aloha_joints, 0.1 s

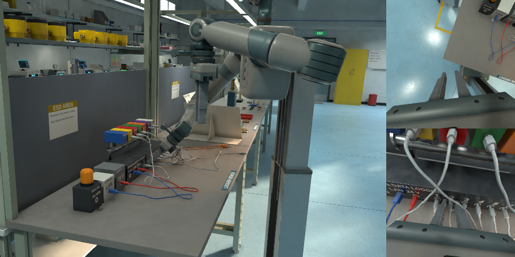R joints 36 38 -87 108 -4 -81 102, 550 -226 851, 65 -20 -73, -29 -96 1, 27. L joints 129 99 -117 134 -86 103 -132, 335 497 1219, 0 0 -100, 20 -98 0, 27. Torso joints 922. Base. Camera 392 1532 1405, -3 -98 -21, -100 3 4
[2.255, 1.725, -2.037, 2.340, -1.495, 1.791, -2.296, 0.21, 0.632, 0.668, -1.527, 1.888, -0.074, -1.422, 1.778, 0.21, 0.922, 0.000, 0.000, 0.000]

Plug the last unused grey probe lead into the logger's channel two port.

[2.257, 1.731, -2.034, 2.345, -1.494, 1.796, -2.297, 0.21, 0.628, 0.668, -1.529, 1.893, -0.084, -1.426, 1.782, 0.21, 0.922, 0.000, 0.000, 0.000]
